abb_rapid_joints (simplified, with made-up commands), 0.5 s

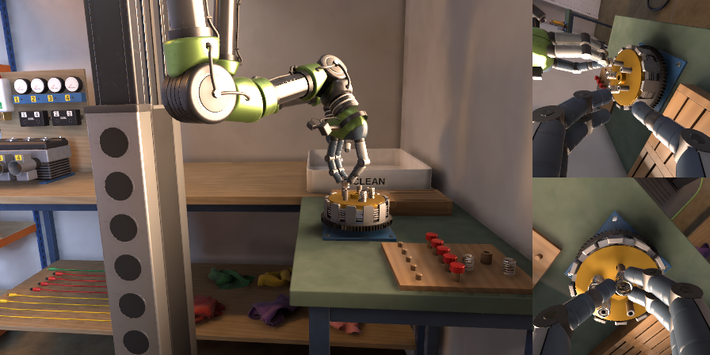R joints -49 -3 105 -39 -101 -96, 364 10 984, -3 2 -100, -73 68 4, 9, tips 0 -13 144, 12 12 147, -12 13 146. L joints 23 -13 110 20 -108 -97, 362 173 1015, 9 -87 -48, -20 46 -87, 21, tips 0 20 145, 12 -18 146, -12 -18 146. Torso joints 810. Base. Camera 296 -873 1167, -13 97 -20, 99 12 -3
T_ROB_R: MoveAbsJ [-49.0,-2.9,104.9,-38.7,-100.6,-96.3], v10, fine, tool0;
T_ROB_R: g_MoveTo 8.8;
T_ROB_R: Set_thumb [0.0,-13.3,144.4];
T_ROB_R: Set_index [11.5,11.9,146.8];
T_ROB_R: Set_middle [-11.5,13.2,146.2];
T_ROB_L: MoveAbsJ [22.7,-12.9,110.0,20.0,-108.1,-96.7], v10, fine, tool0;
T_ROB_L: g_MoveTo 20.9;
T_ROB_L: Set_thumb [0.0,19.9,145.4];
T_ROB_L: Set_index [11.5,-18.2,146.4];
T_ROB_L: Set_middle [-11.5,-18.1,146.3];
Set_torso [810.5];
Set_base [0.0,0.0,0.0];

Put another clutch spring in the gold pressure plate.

T_ROB_R: MoveAbsJ [-48.8,-3.4,101.4,-38.0,-97.1,-93.7], v50, fine, tool0;
T_ROB_R: g_MoveTo 0.0;
T_ROB_R: Set_thumb [0.0,-6.3,142.4];
T_ROB_R: Set_index [11.5,3.0,143.8];
T_ROB_R: Set_middle [-11.5,6.4,143.5];
T_ROB_L: g_MoveTo 20.8;
T_ROB_L: Set_thumb [0.0,19.6,145.4];
T_ROB_L: Set_index [11.5,-18.3,146.3];
T_ROB_L: Set_middle [-11.5,-17.5,146.3];
